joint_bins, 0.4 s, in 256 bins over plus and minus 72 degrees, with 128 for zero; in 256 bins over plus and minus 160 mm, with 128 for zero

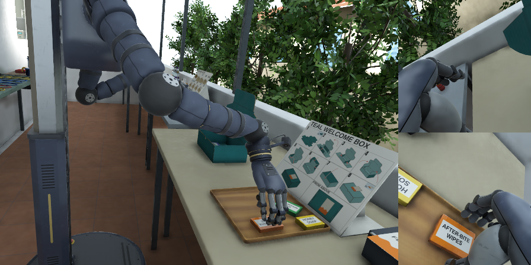R joints 24 53 -41 77 22 -84 110, 475 -539 846, 0 0 -100, 0 -100 0, 66, tips 15 6 125, 21 88 126, 4 88 126, -12 88 122, -27 86 110. L joints -14 3 20 131 -152 58 171, 457 291 1003, 43 -13 -89, -90 -8 -42, 96, tips 15 12 123, 21 -101 126, 4 -106 125, -13 -107 121, -28 -104 102. Torso joints 825. Base. Camera 35 -1048 1234, 37 89 -28, 93 -35 11

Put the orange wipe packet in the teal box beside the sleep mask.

128 124 127 121 126 133 128 177 128 128 128 128 128 128 128 128 128 128 128 128 128 128 128 128 128 128 128 128 128 128 255 128 128 128 128 128 128 128 128 128 128 128 128 128 128 128 128 128 128 128
